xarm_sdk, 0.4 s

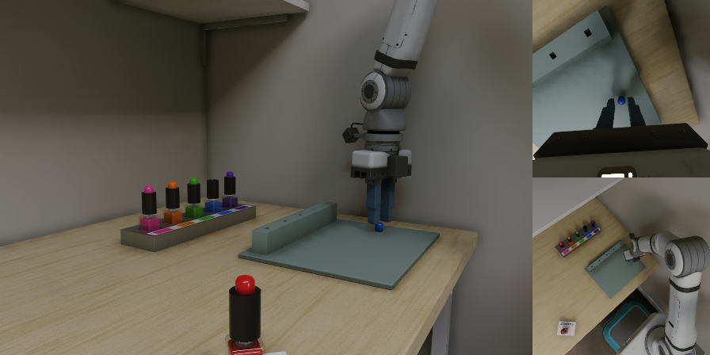R 472 -226 37, 0 0 -100, -41 -91 0, 23. Camera 239 583 225, 50 -85 -14, -86 -51 1
arm.set_servo_cartesian([471.5, -226.3, 36.8, 179.9, 0.1, -24.1])
arm.set_gripper_position(179)

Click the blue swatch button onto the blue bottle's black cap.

arm.set_servo_cartesian([471.5, -226.8, 26.4, 179.9, 0.0, -24.1])
